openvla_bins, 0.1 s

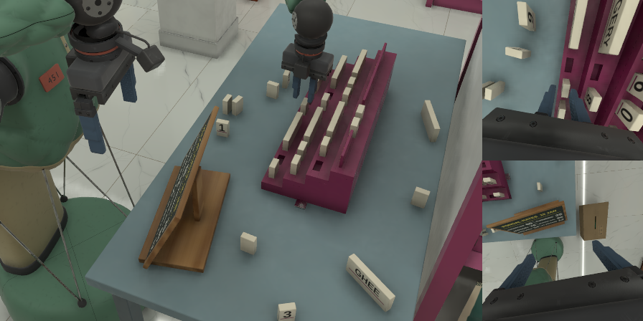R -190 -63 795, -1 71 71, -24 69 -69, 110. L 153 -162 1305, -1 71 71, 90 32 -31, 27. Base. Camera 877, 0 -71 -70

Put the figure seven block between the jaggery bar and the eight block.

127 127 128 128 128 128 255 122 121 132 128 154 153 69 128 128 128
